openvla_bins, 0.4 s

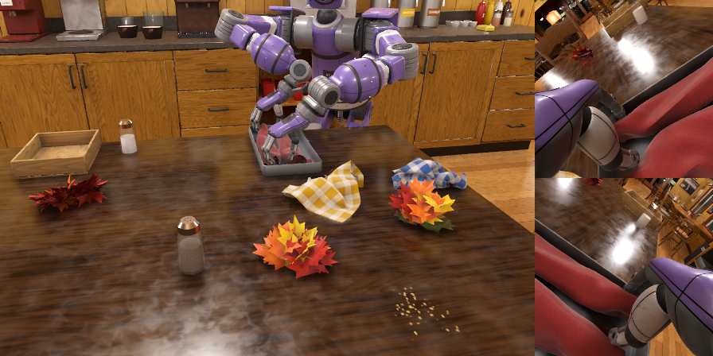R 0 -164 1409, -5 90 43, -98 3 -18, 40, tips 15 19 125, 21 75 125, 4 74 125, -13 75 121. L 38 -59 1196, -5 90 43, 98 -4 18, 40, tips 15 -19 124, 21 -75 125, 4 -74 126, -13 -75 122. Base. Camera 1258, 0 -90 -44

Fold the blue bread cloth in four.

129 124 126 128 128 128 107 128 128 128 128 128 128 128 128 128 128 128 128 129 124 127 128 128 128 106 128 128 128 128 128 128 128 128 128 128 128 128 128 128 128
